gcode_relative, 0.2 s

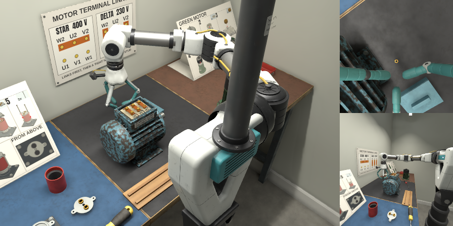R 592 -119 95, -1 0 -100, 50 -86 -1, 25, tips 0 -18 167, 16 9 168, -18 11 168. Base. Camera -266 443 947, 54 -54 -65, -67 -74 5

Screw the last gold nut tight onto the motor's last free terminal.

G91 G1 X0.0 Y0.0 Z-16.6 A0.0 B0.0 C0.0 S22.6
M100 (thumb) 0.0 0.6 -0.6
M100 (index) -2.0 -1.1 -1.5
M100 (middle) 2.2 -2.1 -1.7
